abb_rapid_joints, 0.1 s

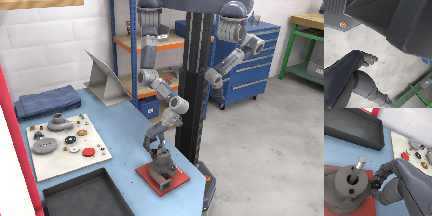R joints -29 29 -29 58 -24 -89 112, 482 26 100, 12 9 -99, 60 -80 0, 16, tips 15 31 123, 24 62 124, 6 63 124, -10 42 57, -22 40 53. L joints -17 -62 -17 120 0 -103 0, -148 186 189, -91 39 -14, -2 29 96, 96, tips 15 12 123, 21 -106 124, 4 -106 125, -13 -107 122, -28 -104 102. Torso joints 716. Base. Camera 1327 423 869, -79 -35 -50, -42 91 3
T_ROB_R: MoveAbsJ [-28.7,29.4,-29.0,58.4,-23.7,-89.0,111.7], vmax, fine, tool0;
T_ROB_R: g_MoveTo 16.2;
T_ROB_R: Set_thumb [14.6,31.4,123.5];
T_ROB_R: Set_index [24.1,62.4,124.5];
T_ROB_R: Set_middle [5.5,62.6,123.8];
T_ROB_R: Set_ring [-10.1,41.5,57.4];
T_ROB_R: Set_little [-21.6,40.3,52.7];
T_ROB_L: MoveAbsJ [-17.1,-62.5,-17.2,119.6,-0.5,-103.0,0.3], vmax, fine, tool0;
T_ROB_L: g_MoveTo 96.0;
T_ROB_L: Set_thumb [15.1,12.0,123.1];
T_ROB_L: Set_index [21.1,-105.7,124.2];
T_ROB_L: Set_middle [4.0,-106.2,125.3];
T_ROB_L: Set_ring [-12.5,-106.9,121.5];
T_ROB_L: Set_little [-28.1,-104.4,102.2];
Set_torso [715.7];
Set_base [0.0,0.0,0.0];

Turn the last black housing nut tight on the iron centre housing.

T_ROB_R: MoveAbsJ [-36.6,40.0,-21.6,41.3,-19.6,-97.6,132.0], vmax, fine, tool0;
T_ROB_R: g_MoveTo 1.5;
T_ROB_R: Set_thumb [18.0,54.3,115.0];
T_ROB_R: Set_index [22.0,52.0,121.0];
T_ROB_R: Set_middle [5.5,53.7,120.3];
T_ROB_R: Set_ring [-10.1,42.4,56.1];
T_ROB_R: Set_little [-21.4,40.9,51.3];
T_ROB_L: MoveAbsJ [-17.1,-62.5,-17.3,119.6,-0.5,-103.0,0.3], vmax, fine, tool0;
Set_base [0.1,0.1,0.0];
